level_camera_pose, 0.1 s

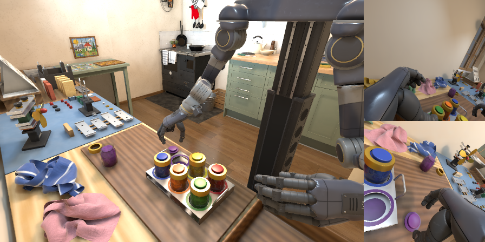R -41 453 680, -2 100 0, -99 -2 -10, 58, tips 15 11 124, 23 83 126, 7 83 126, -10 40 66, -21 39 59. L 189 287 288, -60 38 71, 80 32 51, 76, tips 15 -1 124, 21 -93 126, 4 -92 125, -12 -92 121, -28 -94 108. Base. Camera 524, 0 47 88, 100 0 0
R490613420498600500401498490058t500500500i500500500m500500500r500500500l500500500 L547572322440538571580532551076t500500500i500500500m500500500r500500500l500500500 B500500500

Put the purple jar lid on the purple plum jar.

R490617420498600500401498490058t500499500 L547572322440538571580532551077i500499500l500499499
